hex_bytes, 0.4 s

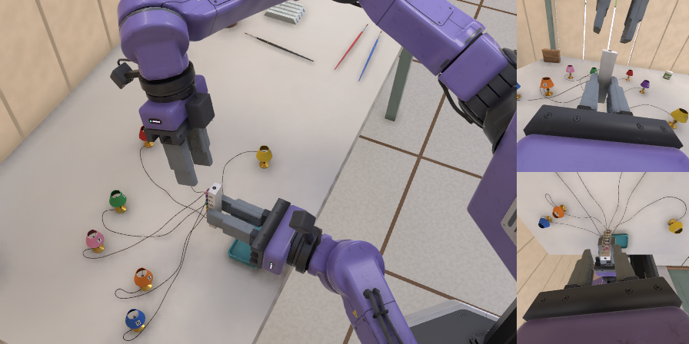R -95 615 488, 16 96 -25, 39 17 90, 36. L -63 695 467, -90 -5 44, 44 3 90, 19. Camera 774, -1 79 61, 100 1 0

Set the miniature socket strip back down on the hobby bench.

801879774C1A33C8CA9EA89B74A90643E99FB74FFF
